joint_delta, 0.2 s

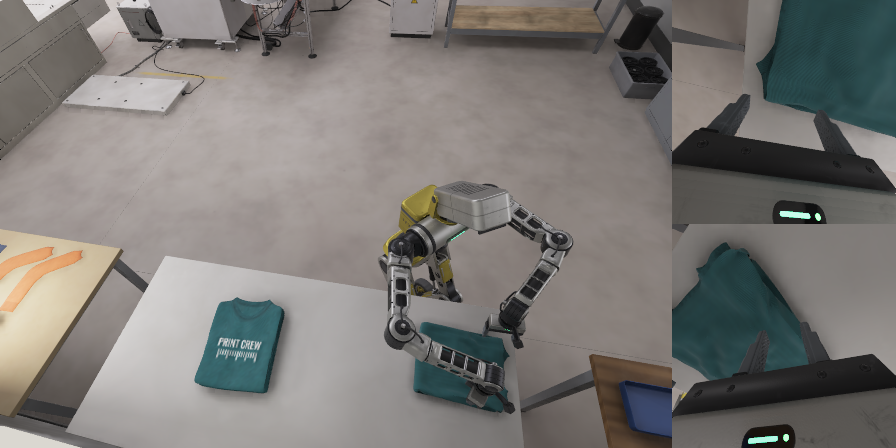R joints 96 44 -101 80 -88 83 15, 530 -280 95, 3 -4 -100, 33 -94 5, 44. L joints 96 4 -101 84 -88 78 34, 441 -53 88, 9 -2 -100, -70 -71 -5, 90. Torso joints 361. Base. Camera 493 -719 1391, -52 28 -81, 55 83 -6

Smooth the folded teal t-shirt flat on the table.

R492450509438505500393500 B500500500
